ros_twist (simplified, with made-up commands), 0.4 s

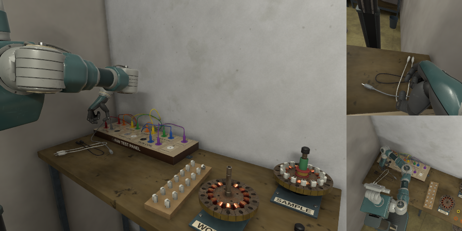R 464 114 117, -9 -33 -94, -84 54 -11, 12, tips 17 28 106, 18 66 108, 6 43 75, -10 40 66, -21 39 60. Base. Camera -244 -690 439, 84 47 -28, 48 -88 -3

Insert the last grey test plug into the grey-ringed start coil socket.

twist: {linear: {x: -0.028, y: -0.016, z: -0.065}, angular: {x: -0.25, y: 0.36, z: 0.28}}
gripper: {position: 0.012}
thumb: {thumb_x: 0.000, thumb_y: 0.000, thumb_z: 0.000}
index: {index_x: 0.000, index_y: 0.000, index_z: 0.000}
middle: {middle_x: 0.000, middle_y: 0.000, middle_z: 0.000}
ring: {ring_x: 0.000, ring_y: 0.000, ring_z: 0.000}
little: {little_x: 0.000, little_y: 0.000, little_z: 0.000}
cmd_vel: {linear: {x: 0.000, y: 0.000}, angular: {z: 0.000}}
